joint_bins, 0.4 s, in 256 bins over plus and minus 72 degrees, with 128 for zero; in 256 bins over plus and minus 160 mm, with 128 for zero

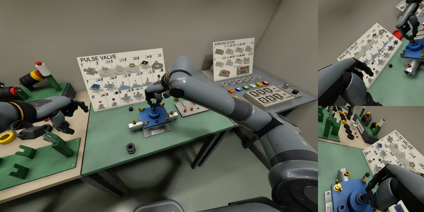R joints 47 51 -38 126 63 -77 21, 519 -42 160, 1 0 -100, 64 77 1, 0, tips 17 36 123, 24 57 124, 6 45 63, -14 43 57. L joints 69 133 -65 142 -80 32 -159, 418 242 219, 19 -5 -98, -95 24 -20, 46, tips 17 -4 124, 27 -89 125, 6 -44 75, -13 -40 66. Torso joints 627. Base. Head -8 45. Camera 131 -11 535, 70 -10 -71, -14 -99 0

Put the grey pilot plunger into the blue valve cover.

124 129 128 130 123 133 128 0 128 128 128 128 128 128 128 128 128 128 128 128 128 128 128 128 128 128 128 123 128 128 128 128 128 128 128 128 128 128 128 128 128 128 128 128 128 128
